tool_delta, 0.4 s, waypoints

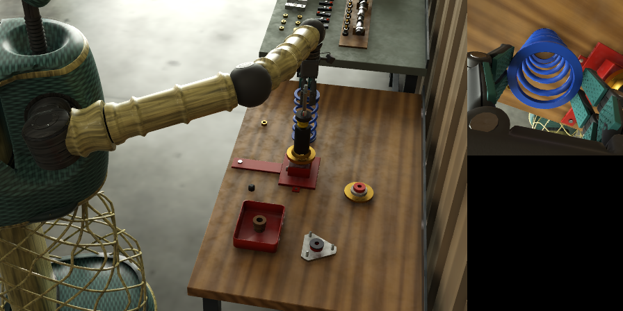R 241 1309 1957, 0 100 -1, -4 -1 -100, 83. Base. Camera 1490, 0 63 78, 100 0 0

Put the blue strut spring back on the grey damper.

R500501480500500499487 B500500500
